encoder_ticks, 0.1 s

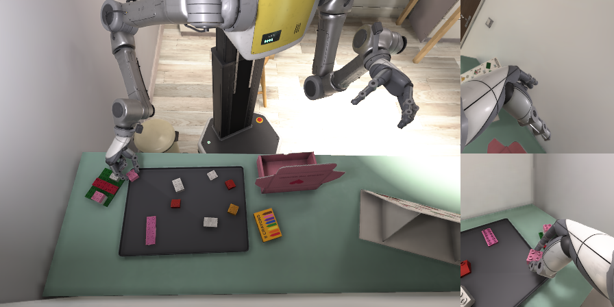R joints -58 39 14 120 -3 -36 114, 212 -635 62, 52 10 -85, 19 -98 0, 14, tips 15 29 133, 16 70 135, 7 48 68, -11 46 61. L joints 20 -7 2 144 -162 81 -112, 525 15 441, 47 -86 -20, -88 -46 -10, 104, tips 9 10 133, 25 -112 135, 6 -113 135, -11 -113 131. Torso joints 778. Base. Camera 677 -520 943, -38 25 -89, 47 88 5
1393,2488,2207,3418,2008,1644,3345,14,15,29,133,16,70,135,7,48,68,-11,46,61,2278,1974,2075,3685,206,2975,770,104,9,10,133,25,-112,135,6,-113,135,-11,-113,131,778,0,0,2048

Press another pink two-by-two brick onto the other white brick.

1423,2450,2213,3442,1980,1529,3392,0,17,62,121,22,38,122,7,48,68,-11,47,60,2279,1973,2075,3684,205,2976,770,104,9,10,133,25,-112,135,6,-113,135,-11,-113,131,778,0,0,2048
